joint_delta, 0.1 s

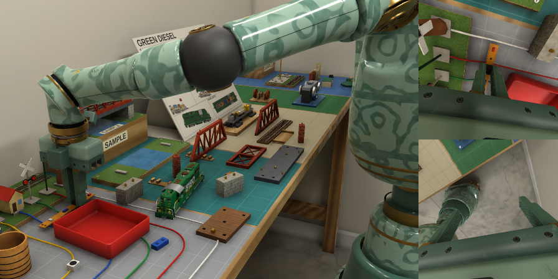R joints 23 128 -17 128 147 -85 46, 296 -415 292, 0 0 -100, 0 -100 0, 110. L joints 56 67 -62 60 109 -88 -58, 446 595 22, 2 -1 -100, -96 -28 -1, 11. Torso joints 369. Base. Camera -243 1011 421, 61 -71 -34, -76 -65 0

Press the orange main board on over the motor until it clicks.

R501500499500500500500500 L508509502514506484513489 B500500500
